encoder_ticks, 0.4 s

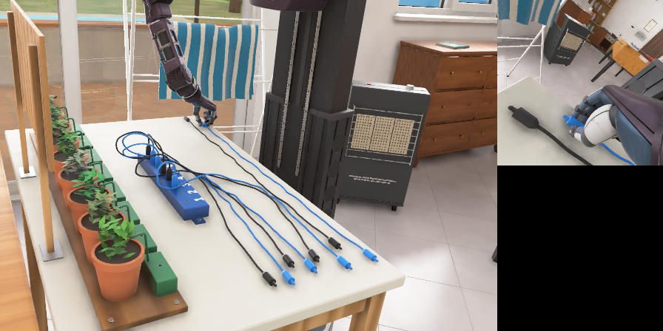R joints 35 59 -122 97 77 -45 -120, 44 -303 12, -8 -10 -99, -96 26 5, 7, tips 13 29 103, 20 49 105, 4 49 104, -8 34 53, -18 33 47. Torso joints 841. Base. Camera 1025 857 536, -66 -63 -40, -72 69 9
2443,2721,665,3153,2925,1539,679,7,13,29,103,20,49,105,4,49,104,-8,34,53,-18,33,47,841,0,0,2048

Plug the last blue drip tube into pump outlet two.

2458,2722,645,3164,2925,1544,687,0,15,46,98,18,41,102,5,41,101,-8,33,50,-18,33,45,841,0,0,2048
